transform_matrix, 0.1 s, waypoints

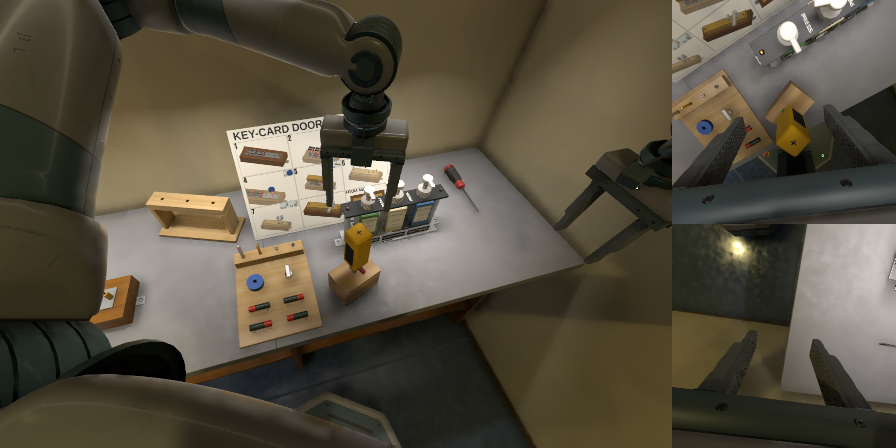R 569 -319 219, 0 0 -100, 84 55 0, 68. L 497 100 262, 0 0 -100, 19 -98 0, 100. Base. Camera 128 23 662, 59 20 -78, 31 -95 0
right matrix: -0.550 0.835 0.002 0.569 0.835 0.550 0.004 -0.319 0.002 0.003 -1.000 0.219; gripper: 0.068
left matrix: 0.982 0.189 0.003 0.497 0.189 -0.982 -0.002 0.100 0.002 0.002 -1.000 0.262; gripper: 0.100
base: 0.000 0.000 0.000

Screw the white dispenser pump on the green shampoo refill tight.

done
